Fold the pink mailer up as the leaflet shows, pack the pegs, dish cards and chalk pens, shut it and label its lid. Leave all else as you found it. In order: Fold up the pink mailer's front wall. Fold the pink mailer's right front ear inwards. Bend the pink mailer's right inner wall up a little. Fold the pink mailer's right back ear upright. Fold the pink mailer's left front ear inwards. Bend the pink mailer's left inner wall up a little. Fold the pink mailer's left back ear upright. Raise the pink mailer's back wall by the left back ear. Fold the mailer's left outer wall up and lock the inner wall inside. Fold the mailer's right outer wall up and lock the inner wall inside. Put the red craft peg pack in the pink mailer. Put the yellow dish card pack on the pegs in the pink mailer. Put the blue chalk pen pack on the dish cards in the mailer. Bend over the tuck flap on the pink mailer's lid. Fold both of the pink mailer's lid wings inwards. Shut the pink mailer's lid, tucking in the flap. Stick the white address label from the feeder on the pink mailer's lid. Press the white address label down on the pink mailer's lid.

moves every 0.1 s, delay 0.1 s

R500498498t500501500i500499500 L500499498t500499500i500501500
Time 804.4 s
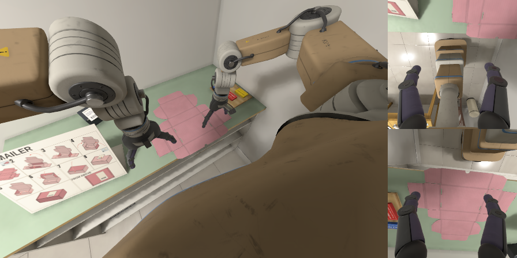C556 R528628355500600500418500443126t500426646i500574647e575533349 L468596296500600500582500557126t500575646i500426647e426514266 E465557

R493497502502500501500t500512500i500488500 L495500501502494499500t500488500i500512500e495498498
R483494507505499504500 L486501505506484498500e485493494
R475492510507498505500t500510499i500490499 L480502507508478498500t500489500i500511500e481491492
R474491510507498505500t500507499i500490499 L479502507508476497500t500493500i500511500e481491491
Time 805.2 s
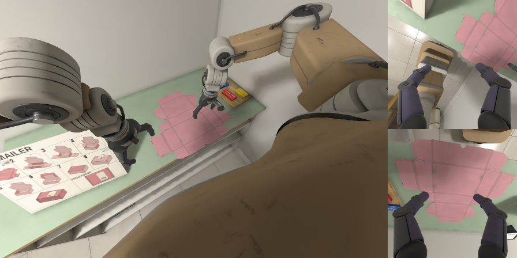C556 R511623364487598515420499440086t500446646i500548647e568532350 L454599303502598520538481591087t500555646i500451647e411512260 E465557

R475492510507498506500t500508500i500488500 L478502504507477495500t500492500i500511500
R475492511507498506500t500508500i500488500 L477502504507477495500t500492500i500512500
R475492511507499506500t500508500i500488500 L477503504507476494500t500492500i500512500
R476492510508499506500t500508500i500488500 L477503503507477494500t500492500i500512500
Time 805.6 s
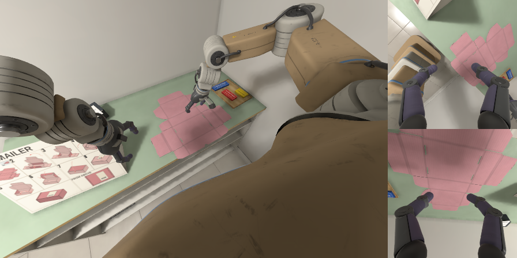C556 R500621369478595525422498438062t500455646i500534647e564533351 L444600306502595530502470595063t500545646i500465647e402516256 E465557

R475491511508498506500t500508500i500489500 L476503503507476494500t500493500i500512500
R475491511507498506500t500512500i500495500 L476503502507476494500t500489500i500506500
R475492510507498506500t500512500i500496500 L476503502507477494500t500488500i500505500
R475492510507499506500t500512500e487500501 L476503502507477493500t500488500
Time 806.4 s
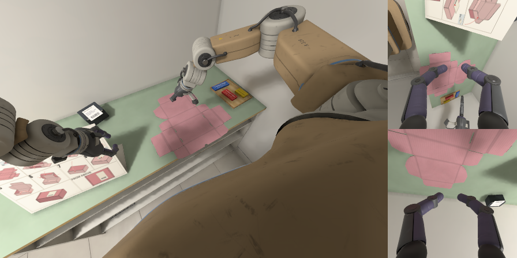C556 R478614381462582542425500433019t500478644i500513643e555534351 L423604310493588548434460564019t500522644i500487643e387525246 E465557

R476492510507499506500t500499502i500510503 L476503500507477492500t500501501i500490503
R475492511507498506500 L476503500507477492500t500503502
R482494507505498504500 L482502500505484495500
R493496503503499502500 L492500499503493498500
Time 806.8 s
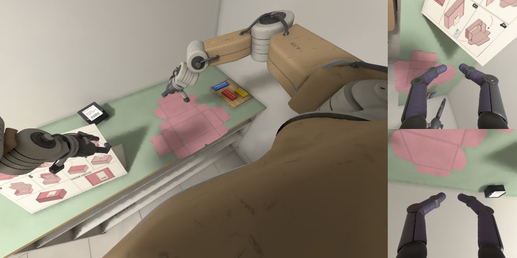C556 R468612386455576548427500432026t500478646i500520646e552536351 L414605310487584552415464538026t500522646i500480646e384528242 E465557

hold
L502498499500500500500
hold
hold
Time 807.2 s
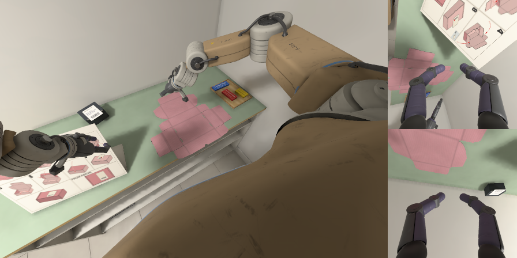C556 R467612386454574549427500431029t500477646i500523646e551537351 L413605311487584553413464535030t500523646i500477646e383529241 E465557

hold
hold
R500497497 L501498498
L501497497
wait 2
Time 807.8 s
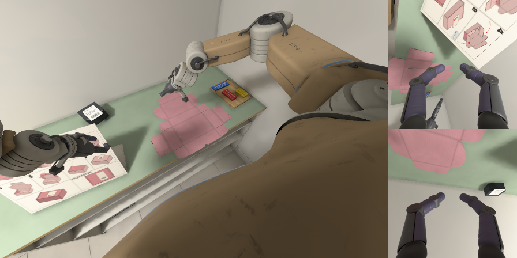C556 R467611386454574549427500431029t500477646i500523646e551536351 L413605310487584553413464535030t500523646i500477646e383529241 E465557

L500499499
B500499500
B501492496
B502480490
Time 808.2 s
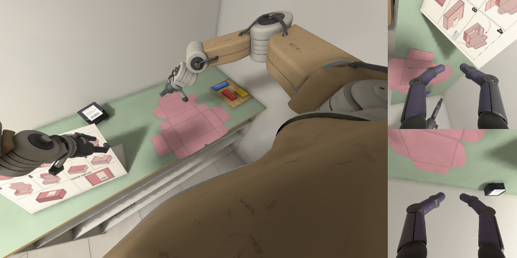C556 R468611386455574549427501431029t500477646i500523646e552536352 L413605311487584553413464535030t500523646i500477646e384529242 E465557

B502467485
B503456479
B504448475
B504441472
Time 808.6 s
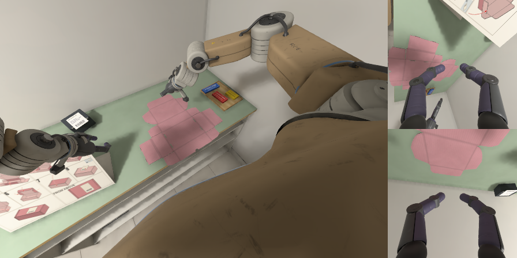C556 R468611386454574549427500432029t500477646i500523646e553536352 L413605311487584553413464535030t500523646i500477646e384529242 E465557

B504441472
B504443473
B504450477
B503458481
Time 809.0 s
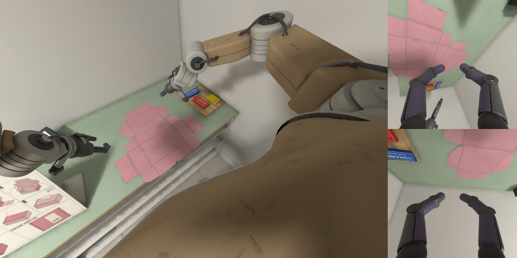C557 R467611386454574549427500431029t500477646i500523646e551536350 L413605310487584553413464535030t500523646i500477646e382529240 E465557

B502471486
B501485492
hold
hold
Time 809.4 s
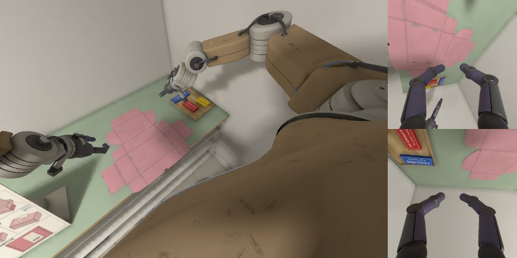C557 R466611385454574549427500431029t500477646i500523646e549536350 L412605309487584553413464535030t500523646i500477646e381529239 E465557

hold
hold
hold
hold
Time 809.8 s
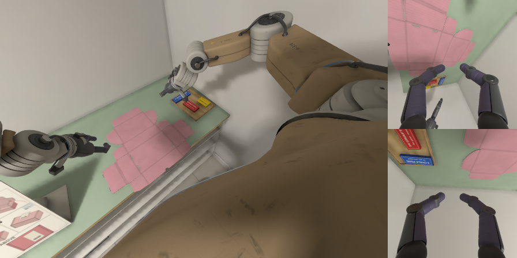C556 R467611386454574549427500431029t500477646i500523646e551536351 L413605310487584553413464535030t500523646i500477646e383529241 E465557

hold
hold
R500500498e499505500 L500501498
R500505499e501517500 L501505499e499515499
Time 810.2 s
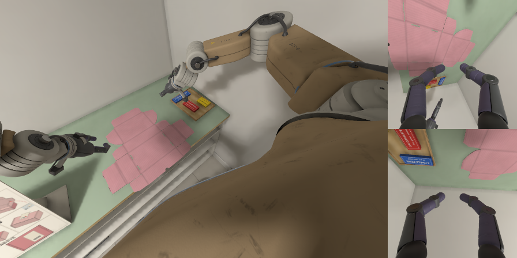C556 R467611386454574549427500431029t500477646i500523646e551536351 L413605310487584553413464535030t500523646i500477646e383529241 E465557

R501511499e503527499 L501511499e499526499
R501516499e503532499 L500517498e498530499
R501521499e502534499 L500521499e499532499
R501527499e501538498 L500526498e499536499
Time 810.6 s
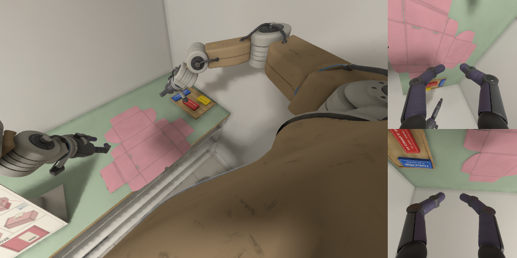C556 R467612386454575548427500431029t500477646i500523646e553540351 L413606310487584553413464535030t500523646i500477646e383532240 E465557

R500522499e500533498 L501523498e500531499
R500516498e500526499 L501517499e500524500
R500517498e499526499 L501517499e500524500
R500517498e499526499 L501517498e500524500
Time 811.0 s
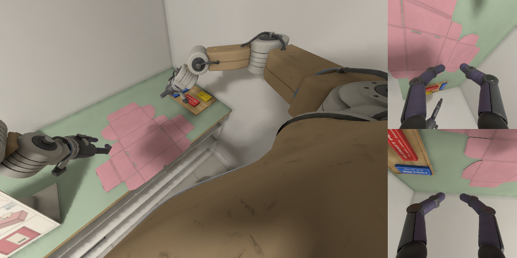C556 R468613386454574549427500431029t500477646i500523646e554547350 L413607310487584553413464535030t500523646i500477646e382538240 E465557

R500518499e499526499 L500518498e500525500
R501517499e499525499 L500518499e500525500
R501517498e499525499 L501517499e500524500
R500516498e499523499 L501516499e500522501
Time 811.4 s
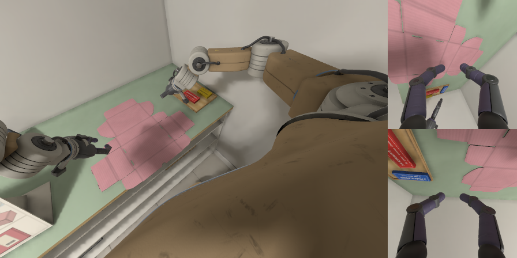C556 R468613385454575549427500431029t500477646i500523646e555548349 L413607310487584553413464535030t500523646i500477646e383538239 E465557

R500517499e498524499 L501517499e500522500
R500517499e498524499 L500517498e500523500
R500516499e498524499 L500517498e500523500
R501515499e499523499 L500516499e500522501
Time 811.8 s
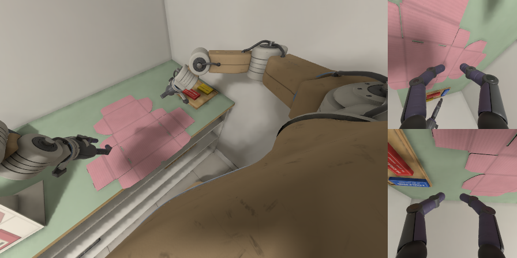C556 R468613385454575549427500431029t500477646i500523646e556552348 L413607309487584553413464535030t500523646i500477646e383542239 E465557

R501517498e499525499 L501516499e500523501
R500518498e498526499 L501517499e500525501
R500517499e498528499 L501518499e500526501
R500514499e498527499 L500515498e500524501
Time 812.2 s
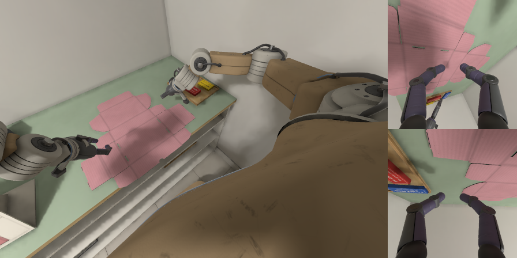C556 R468613385454574549427500431029t500477646i500523646e556555348 L414607309487584553413464535030t500523646i500477646e383543239 E465557

R500509499e498522499 L500509498e500519501
Re498514498 Le501511501
hold
hold
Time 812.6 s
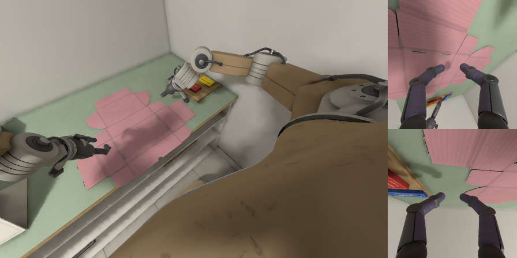C556 R468611384454574549427500431029t500477646i500523646e557557347 L414605309487584553413464535030t500523646i500477646e383544239 E465557

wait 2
E501500
E516497
E545492
E578486
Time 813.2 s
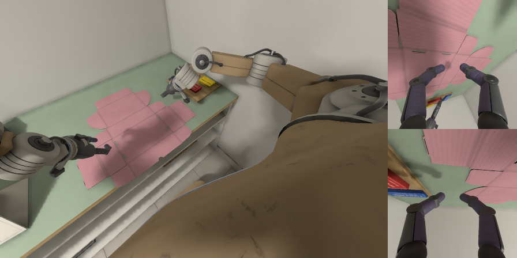C556 R473611385456574550425500434029t500477646i500523646e560557345 L416605312489584553415464538030t500523646i500477646e383544243 E467556

E600482
E605481
E589484
E557490
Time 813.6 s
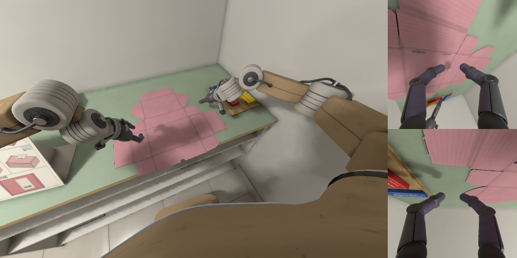C552 R534612382479574564405500469029t500477646i500523646e598558311 L453606337511584553437464569030t500523646i500477646e395545287 E490552

L500499499
hold
hold
hold
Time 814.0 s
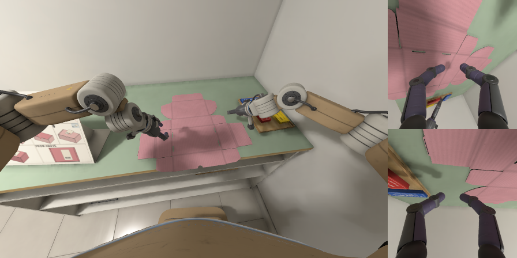C551 R555613376489574566402500483029t500477646i500523646e608558296 L468607343518584551447464577030t500523646i500477646e404546301 E498551

hold
hold
R500499499499500500500 L490502500501491496500e492496498
L480505502502482491500e485493494
R499498499498500501500 L479505505502478490500e487492496
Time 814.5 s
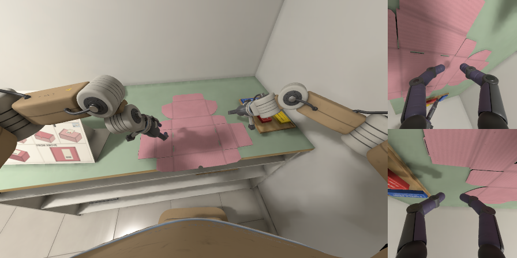C551 R555613376489575565401500483029t500477646i500523646e607558296 L464608344516582555435467569030t500523646i500477646e400544300 E498551

L482505508501477490500e493492499
R499499499498500501500 L484506511501478490500e497498498
L485505512501478490500
R500499499500500500500 L484504512502478490500
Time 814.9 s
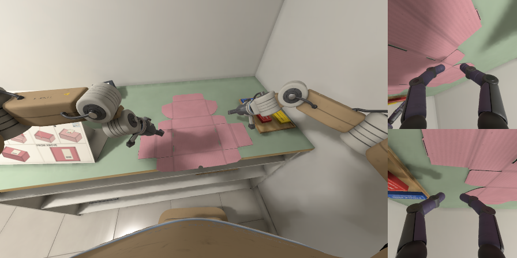C551 R555613376488577563401498483029t500477646i500523646e607558296 L456611349509579560412478542030t500523646i500477646e399543300 E498551

R501500499501500499500 L483504513502478491500
R501499499502500499500 L483504514503478491500
R501499499 L483503515503478490500
R501499499502500500500 L483502515504478490500
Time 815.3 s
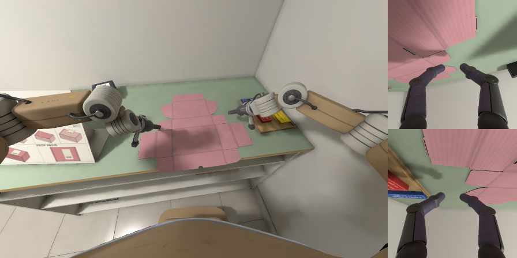C551 R555613376488576564401499483029t500477646i500523646e607558296 L450613355500577564401490513030t500523646i500477646e398546299 E498551

R501499499502500499500 L483501515504480491500
L490500508503488495500
L496499502
hold
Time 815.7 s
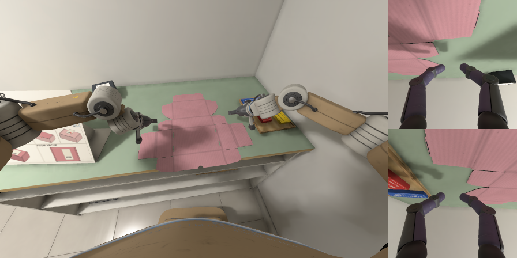C551 R556613376489575566401500483029t500477646i500523646e608558295 L444614360493574566401500489030t500523646i500477646e398548298 E498551

L500499498500500500500
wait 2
L500498499
L501498499
R501499499 L501497499
hold
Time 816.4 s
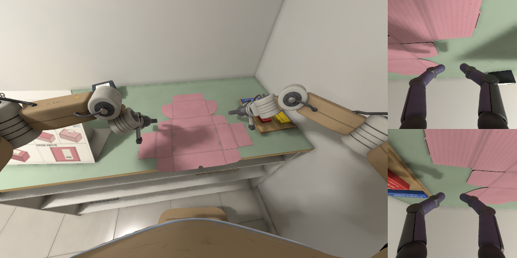C551 R556614376489575566401500483029t500477646i500523646e608559295 L444614360493574566401500489030t500523646i500477646e399548299 E498551

hold
hold
R498513496 L502514497
R497526494501499501500 L504527495
R497524495 L503525495
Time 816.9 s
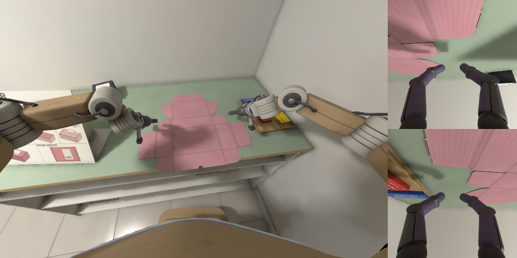C550 R556616376489575566401500483029t500477646i500523646e608560295 L445616360493575566401500489030t500523646i500477646e399550298 E498551

R499515496 L502515496e501506499
R499510496 L502510496
R499507495 L502507496
R498504493 L503505494
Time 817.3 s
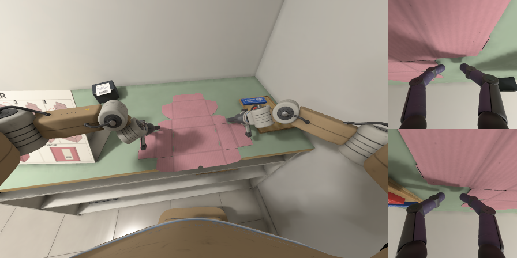C550 R555625374488574566402500482029t500477646i500523646e608565292 L446625359493575566401500489030t500523646i500477646e400555298 E498551

R497501491 L505501492
R497501489 L503500489
R497501488 L500500488
R497501483499500500500 L497501483
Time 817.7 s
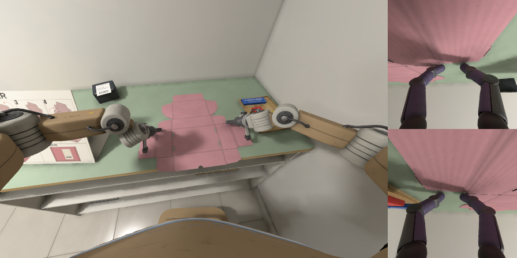C550 R554626371488574567402500482030t500476646i500523646e609565291 L447626356493574567401500490030t500524646i500477646e400556297 E498551

R496501478 L496501479
R497501480 L497500481
R498499487t500500499 L498499487
R500492495 L498491495
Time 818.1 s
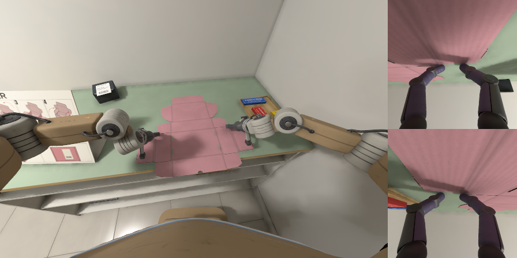C550 R553625364488574566402500482029t500476646i500522646e611566289 L446626349493574567401500490029t500523646i500477646e398557296 E498551

R501484501499500501500t500494500i500507501 L501481503499499499500e503484508
R498481498498501503500t500492500i500509500 L513479505495497495500t500492498i500510497e514472515
R494482490496501507500 L526482502490495491500t500484494i500522492e523470517
R490485478493501511500i500504500 L537486500487493488500t500496499i500505499e528469517
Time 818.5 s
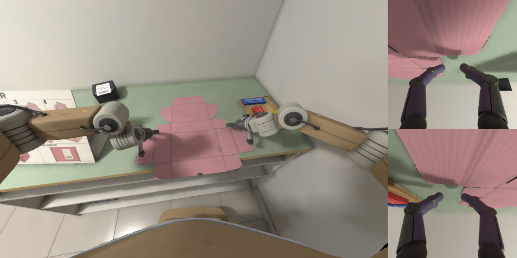C550 R553621363487574565401497483039t500472646i500527647e612564290 L448620350495576564401504488026t500522646i500479646e401551299 E498551

R487487469491502514500 L545487499485492486500t500505502i500494503e532469515
R486489466491502516500 L545489498484492485500e529477510
R484489465491502517500 L545490498484492484500e526490506
R484489465490502516500 L544490499484492484500e526498505
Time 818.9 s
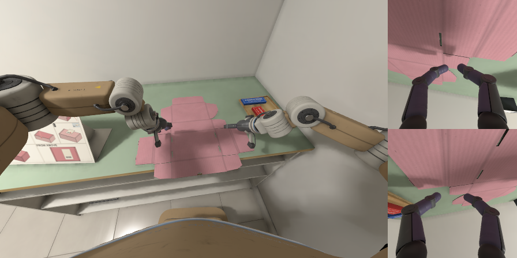C550 R547615351473577557404476487046t500469646i500531647e615563287 L467616349505588546405519474020t500519646i500483646e414539305 E498551

R484490464490501517500t500504501i500495500 L544491499485491484500e526501504
R486493465490501516500 L541494499486492486500
R486493464490501516500t500501500i500499500 L538497499487493487500
R487497464491501515500t500506498i500491498 L525509498491496490500
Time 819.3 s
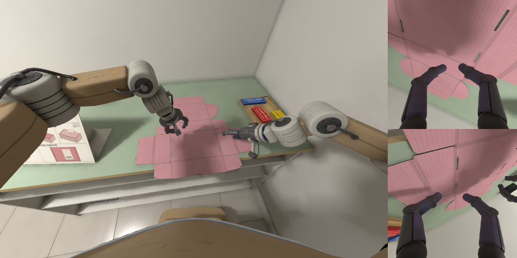C550 R540612336456576548413452495040t500471646i500528647e621563282 L487613349521594526416531456023t500520646i500480646e425538307 E498551

R488500464491501515500t500502500i500499500 L513518498496498494500
R488503463491500515500 L505521499
R490504463491500514500 L500520499500499499500
R490505463491500513500t500499500 L499516498
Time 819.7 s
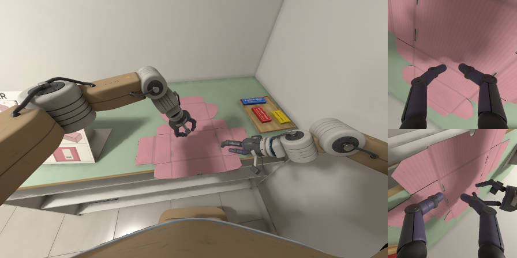C550 R534612320440570538425434504034t500474646i500525646e627565272 L495620348529594519421534449023t500520646i500480646e430544307 E498551

R490506463491500514500 L499511497
R490506463491500514500 L499508497
R491505467492500513500 L500510497
R494503479495500508500 Lt500505503
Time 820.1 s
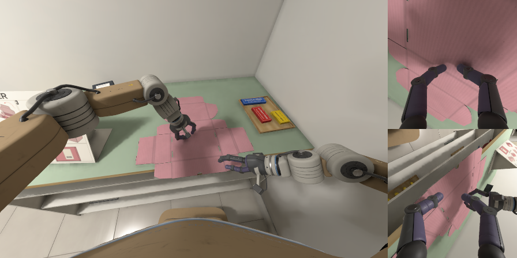C550 R529615303425560529442420516036t500473646i500526647e632567258 L494625349528594519421534449019t500516643i500480646e431547307 E498551

Lt500508504
Lt500511505
Lt500513506
Lt500515506
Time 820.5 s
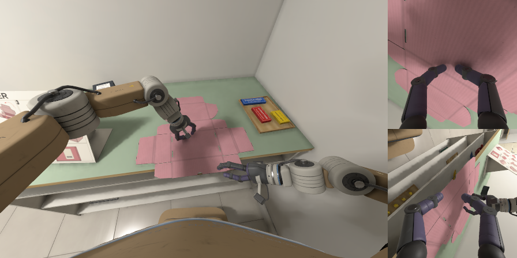C550 R528616300423557527446418518036t500473646i500526647e633567257 L494625349528594519421534449016t500513642i500480646e431547307 E498551

Lt500516507
R499500499 Lt500517507
Lt500518507
Lt500519506
